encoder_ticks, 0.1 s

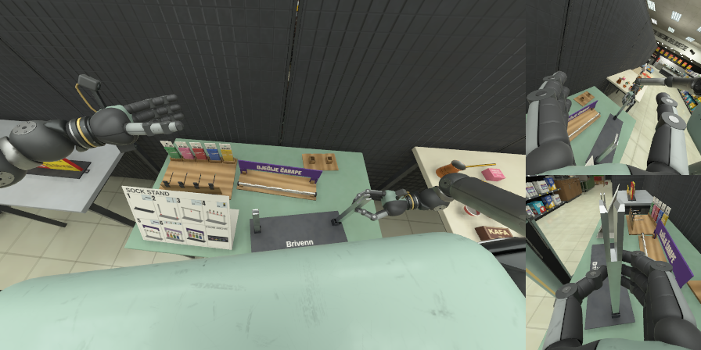R joints -5 74 -30 76 -65 64 74, 320 -389 241, 11 94 -31, 99 -10 5, 11, tips 0 -15 143, 23 15 146, 0 14 146, -23 14 147. L joints -27 132 -18 129 58 28 -156, 455 157 597, 29 -95 -7, -88 -30 38, 126, tips 0 76 145, 23 -74 147, 0 -74 147, -23 -74 147. Torso joints 906. Base. Head -6 59. Camera 121 -8 866, 51 -5 -86, -10 -99 0
1994,2893,1711,2918,1304,2772,2893,11,0,-15,143,23,15,146,0,14,146,-23,14,147,1743,3555,1841,3519,2712,2367,274,126,0,76,145,23,-74,147,0,-74,147,-23,-74,147,906,0,0,2048,1980,2720

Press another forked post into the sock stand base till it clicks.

2045,2875,1647,2880,1295,2784,2866,0,0,18,123,23,-4,138,0,-5,137,-23,-7,137,1742,3555,1842,3519,2712,2367,274,126,0,76,145,23,-74,147,0,-74,147,-23,-74,147,906,0,0,2048,1980,2720
